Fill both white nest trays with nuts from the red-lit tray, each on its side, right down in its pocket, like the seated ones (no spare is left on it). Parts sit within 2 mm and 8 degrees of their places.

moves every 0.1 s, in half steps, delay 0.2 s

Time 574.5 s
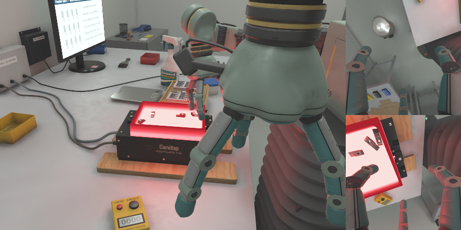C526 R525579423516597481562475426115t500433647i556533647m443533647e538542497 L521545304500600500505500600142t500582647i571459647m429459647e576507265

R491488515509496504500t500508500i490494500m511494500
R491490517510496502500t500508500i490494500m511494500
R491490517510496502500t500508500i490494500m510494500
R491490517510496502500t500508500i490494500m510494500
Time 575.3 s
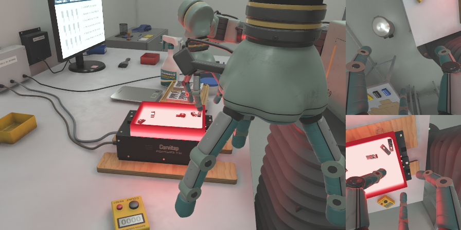C526 R521575427515599492566484426067t500451647i533519647m468519647e537534496 L521545304500600500504500600142t500582647i571459647m429459647e576507265

R490494518512496502500t500512500i490494500m510494500
R491496517512496502500t500513500i491495500m509495500
R491496517510496502500t500513500i495497500m505497500
R491498517510494502500t500513500i496498500m503498500
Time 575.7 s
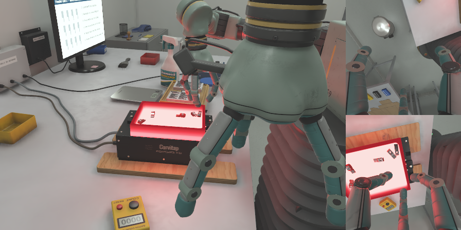C526 R519575430513599498568490427039t500466647i521512647m479512647e537530496 L521545304500600500504500600142t500582647i571459647m429459647e576507265

R490498518509494504500t500502499i495497498m505497498
R490500518511494504500t500504497i491495496m509495496
R488498518511496504500t500502499i498499499m502499499
R490498518510496502500t500508499i496498498m504498498
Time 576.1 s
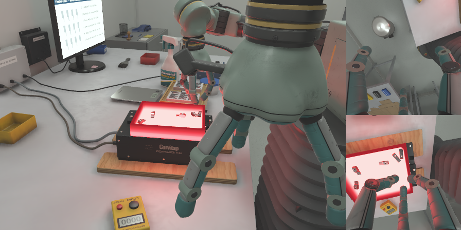C526 R517575433512599504570494429020t500480647i515509647m485509647e537527495 L521545304500600500504500600142t500582647i571459647m429459647e576507265

R490500518510496502500t500510497i493496496m507496496
R490500518510496502500t500510497i490495495m509494495
R491502517510496502500t500497502i506503503m494503503
R491502517512496502500
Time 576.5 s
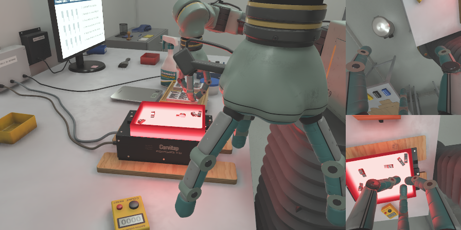C526 R515575436510599510572500430007t500486645i509505643m491505643e537524494 L521545304500600500505500600142t500582647i571459647m429459647e576507265

R491502517510496502500i508505504
R490502518510496502500
R490504518510496502500
R491506517510496502500
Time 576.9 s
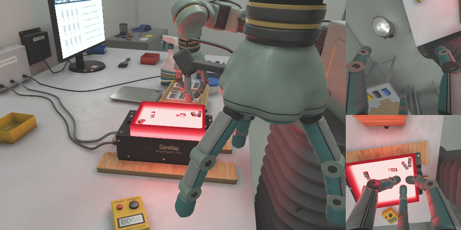C526 R513576439509598516573504432015t500484646i513507646m487507646e537522493 L521545304500600500504500600142t500582647i571459647m429459647e576507265

R491506517510496502500
R491506515510496502500
R491508517510496502500
R491510515510496502500
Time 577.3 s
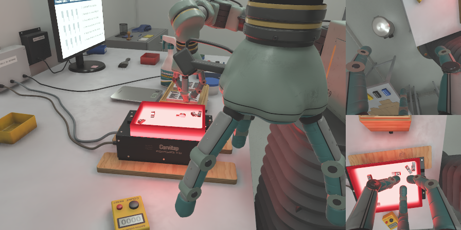C526 R511577441508597522575509434017t500483647i515508646m486508646e537521492 L521545304500600500504500600142t500582647i571459647m429459647e576507265

R493512515510496502500
R493512513508496502500
R493514513506498501500
R494514511506498501500
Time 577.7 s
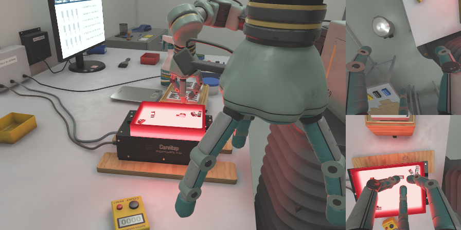C526 R509579444507596527576513436017t500483647i515508646m486508646e537520491 L521545304500600500504500600142t500582647i571459647m429459647e576507265

R496516509
R499514506504498501500
R501512504
R501510504
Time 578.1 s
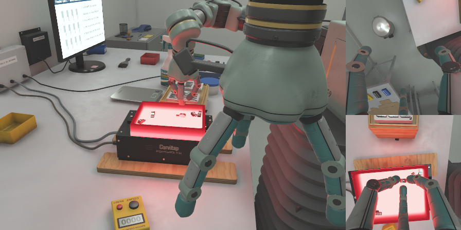C526 R508581445506595531577515438017t500483647i515508646m486508646e536520490 L521545304500600500504500600142t500582647i571459647m429459647e576507265

hold
hold
R502500502
hold
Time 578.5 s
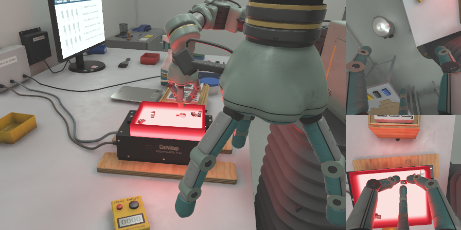C526 R508583446506595532577516438017t500483647i515508646m486508646e536521490 L521545304500600500504500600142t500582647i571459647m429459647e576507265

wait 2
R504520501500498500500
R504538501
R504546503
R502536502
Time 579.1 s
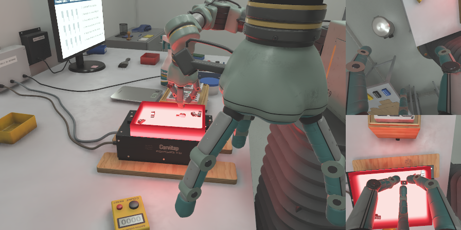C526 R508584446506595532577516439017t500483647i515508646m486508646e536522490 L521545304500600500504500600142t500582647i571459647m429459647e576507265

R500520498
R501508494
R502504492m497502502
R500502492m495503503
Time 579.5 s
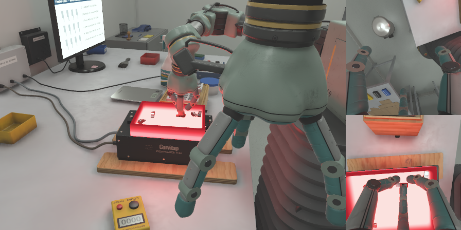C526 R508590446505595532578516439016t500483647i515508646m488507645e535526490 L521545304500600500504500600142t500582647i571459647m429459647e576507265

R500500490m494505504
R500500490m492505504
R500500488m491506504
R500500490m490506505
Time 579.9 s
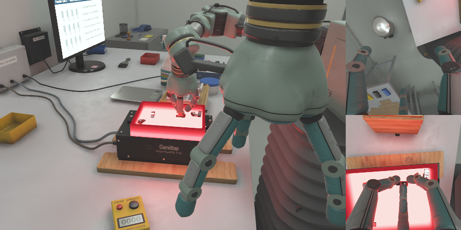C526 R507591444505595532578516439014t500483647i515508646m490506644e534526489 L521545304500600500505500600142t500582647i571459647m429459647e576507265

R500498488m490506505
R502494490m489506505
R502482492m489507505
R501470494500498500500m497502501
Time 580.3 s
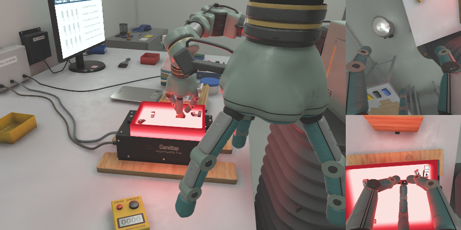C526 R507590442505595532578516439015t500483647i515508646m489507645e533526487 L521545304500600500504500600142t500582647i571459647m429459647e576507265

R501456496496488497500m504498498
R504450499493476495500m506496497
R504452503488456489500
R503460505483438484500
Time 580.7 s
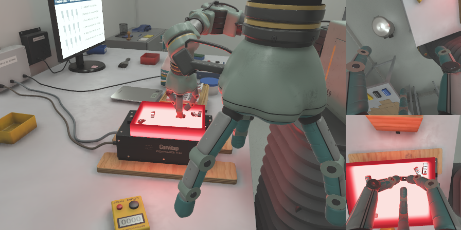C526 R507587440505595532579516440021t500483647i515508646m481512649e533524485 L521545304500600500505500600142t500582647i571459647m429459647e576507265

R503470507479420482500e516488532
R503480507477408481500
R503488507477402483500
R503494505476400485500
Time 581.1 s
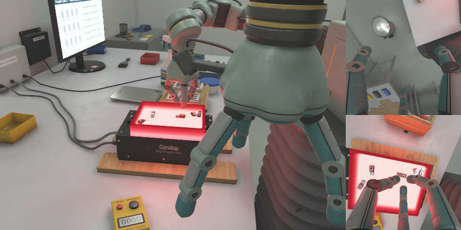C526 R507580440504597525594505466018t500483647i515508646m485509646e536519489 L521545304500600500504500600142t500582647i571459647m429459647e576507265

R503500505476400487500
R503506505477400491500
R503512507479408494500
R503518507480418496500
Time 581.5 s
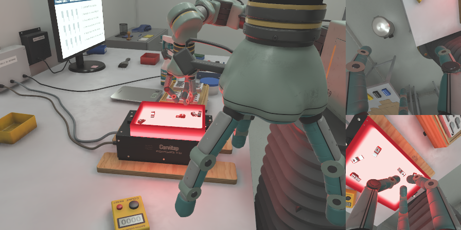C526 R507580441502599514598495521018t500483647i515508646m485509646e539519495 L521545304500600500505500600142t500582647i571459647m429459647e576507265

R503522505484436499500
R504524503488452500500
R504520503494470501500
R504514503496482501500
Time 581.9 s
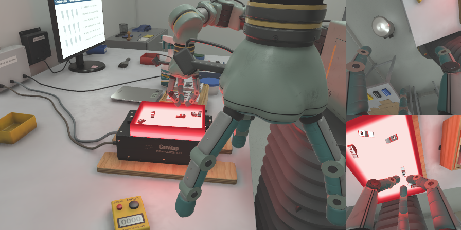C526 R507582441501600503577498564018t500483647i515508646m485509646e542521501 L521545304500600500504500600142t500582647i571459647m429459647e576507265

hold
hold
R502500500500500500500
hold
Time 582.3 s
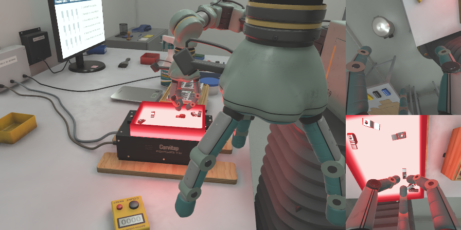C526 R507585441500600500567500574018t500483647i515508646m485509646e542523503 L521545304500600500504500600142t500582647i571459647m429459647e576507265

hold
hold
R503498505506488499500
R503496507515474497500
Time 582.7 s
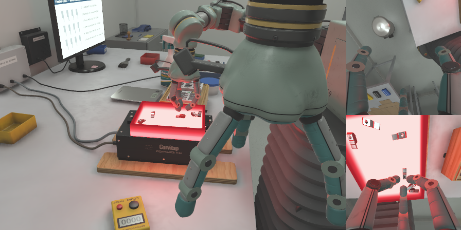C526 R507586441500600500567500574018t500483647i515508646m485509646e542524502 L521545304500600500504500600142t500582647i571459647m429459647e576507265

R504496509526456493500
R504496509533442488500
R504498511540430481500
R504500511541428477500
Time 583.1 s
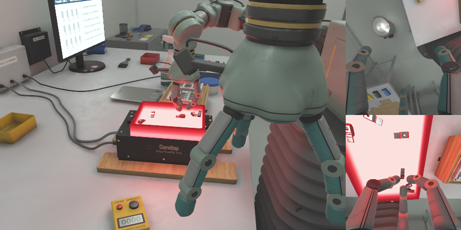C526 R508586442502600509555491583018t500483647i515508646m485509646e541521499 L521545304500600500504500600142t500582647i571459647m429459647e576507265

R504512511532446482500
R505524507
R503530505507488495500
R502528502
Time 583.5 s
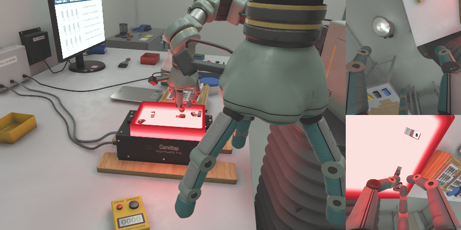C526 R508587444506595530521469593018t500483647i515508646m485509646e537513488 L521545304500600500504500600142t500582647i571459647m429459647e576507265

R502518500
R501510496t500498501
R501508494t500496502
R500506492t500494503
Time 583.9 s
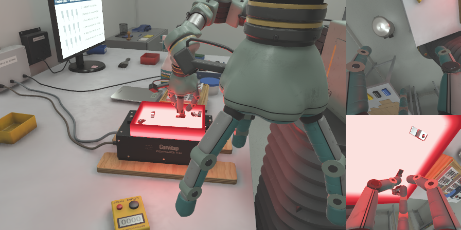C526 R508590444506595532517468593015t500487645i515508646m485509646e535515486 L521545304500600500505500600142t500582647i571459647m429459647e576507265

R500504490t500492504
R500502488t500489505
R500502488t500488505
R500502488t500487505
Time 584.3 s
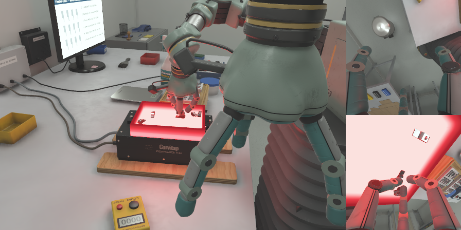C526 R508591442506595532517467593014t500490644i515508646m485509646e535515484 L521545304500600500505500600142t500582647i571459647m429459647e576507265

R500500488t500486505
R500496488t500485506
R502484490t500485506
R502472492t500486505
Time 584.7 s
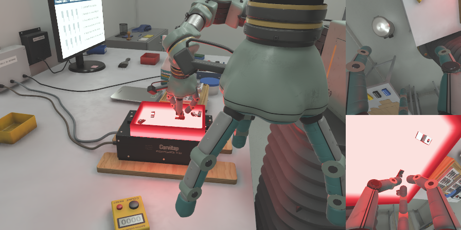C526 R507590440506594532517467593015t500487644i515508646m485509646e534515482 L521545304500600500505500600142t500582647i571459647m429459647e576507265

R503454496498504502500t500488504
R502438500493512507500t500504499
R505432505479536514500t500509497
R506440509468560520500t500509497e528510575
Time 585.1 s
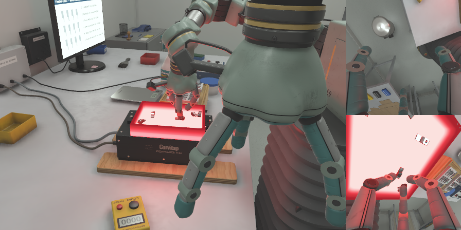C526 R507586439506595532518468593025t500472650i515508646m485509646e534513481 L521545304500600500504500600142t500582647i571459647m429459647e576507265

R506470511459574521500t500505498e527544589
R504504511460574517500
R502530509467560512500
R503544507476542508500
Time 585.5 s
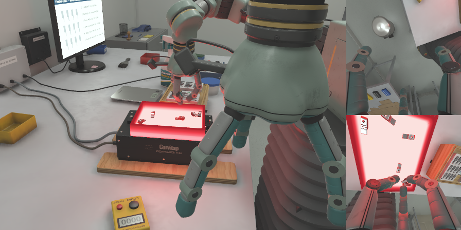C526 R508578439503599514549487586019t500482647i515508646m485509646e539512491 L521545304500600500504500600142t500582647i571459647m429459647e576507265

R502538502487524504500
R504526503
R502512500
hold
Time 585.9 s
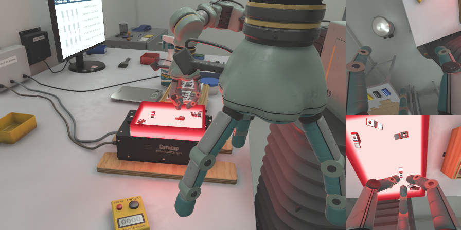C526 R507584440500600501568499573018t500482647i515508646m485509646e541522501 L521545304500600500504500600142t500582647i571459647m429459647e576507265

hold
hold
hold
R502498500498518502500
R502496500494538501500
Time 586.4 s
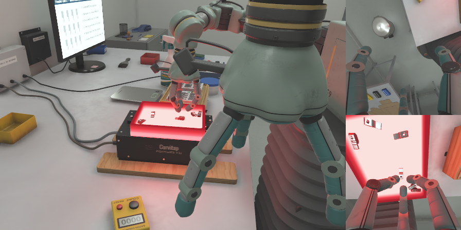C526 R507586440500600500569500573018t500482647i515508646m485509646e541524501 L521545304500600500504500600142t500582647i571459647m429459647e576507265

R502496500492564500500
R502496498488584500500
R503496496486602497500
R503496496485614495500
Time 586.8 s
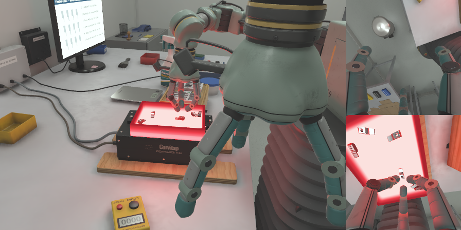C526 R507585439500600497583502555018t500482647i515508646m485509646e542525502 L521545304500600500504500600142t500582647i571459647m429459647e576507265

R503494496483620493500
R500494498482622490500
R501494496482624488500
R503496496481624484500
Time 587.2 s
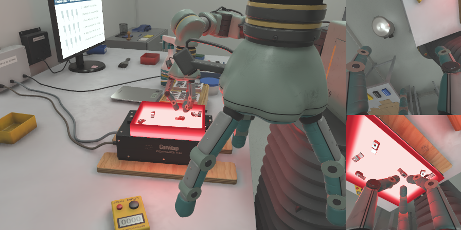C526 R507585438498599489600502495018t500482647i515508646m485509646e543531505 L521545304500600500504500600142t500582647i571459647m429459647e576507265

R503496496479622482500
R503496496480622478500
R501494496478620475500
R501494496479618473500
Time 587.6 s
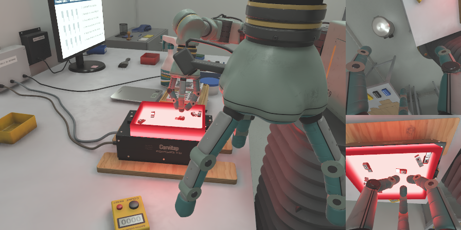C526 R507584437496598480574490433018t500482647i515508646m485509646e545538508 L521545304500600500504500600142t500582647i571459647m429459647e576507265

R500494498481610474500
R502496498482596476500
R502496498486576479500
R502498498489558484500
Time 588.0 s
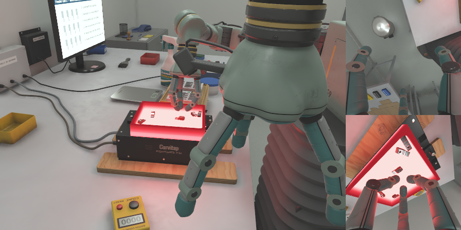C526 R507584436494596472517474405018t500482647i515508646m485509646e547545509 L521545304500600500504500600142t500582647i571459647m429459647e576507265

R502496498492538488500
R502498498495522493500
hold
R502498500
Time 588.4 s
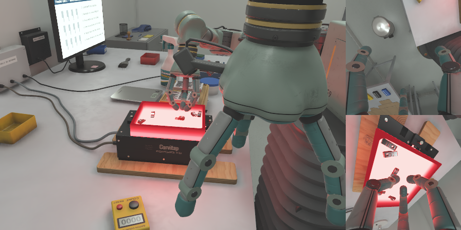C526 R507584436493595468483468407018t500482647i515508646m485509646e548549510 L521545304500600500504500600142t500582647i571459647m429459647e576507265

R502498502500502500500
hold
hold
hold
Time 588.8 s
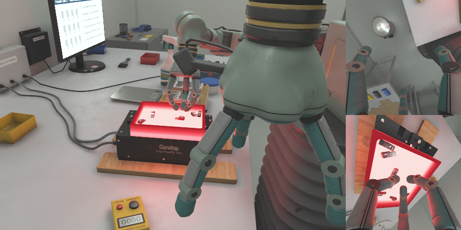C526 R507584436493595468480467408018t500482647i515508646m485509646e548550510 L521545304500600500504500600142t500582647i571459647m429459647e576507265

R498494502503484507500
R491490504507466516500
R484488507511444525500
R478488510516426532500
R471490511522410535500
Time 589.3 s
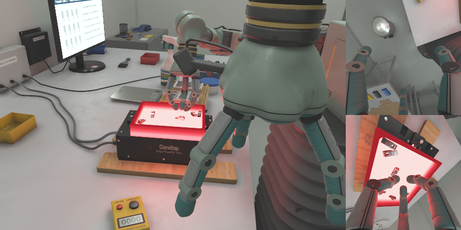C526 R506583436493595469488468406018t500482647i515508646m485509646e547549510 L521545304500600500504500600142t500582647i571459647m429459647e576507265

R467490512525398538500
R467492514527392538500
R467492514530390536500
R467494514532390535500
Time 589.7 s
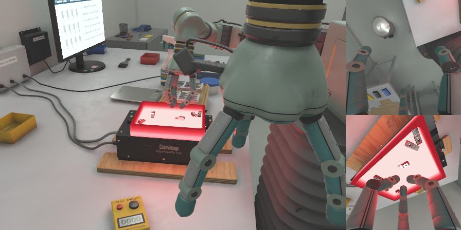C526 R501582437488596475536481409018t500482647i515508646m485509646e546542509 L521545304500600500504500600142t500582647i571459647m429459647e576507265

R467494514534388533500
R465496513537388532500
R465496513537388530500
R465498513540388526500
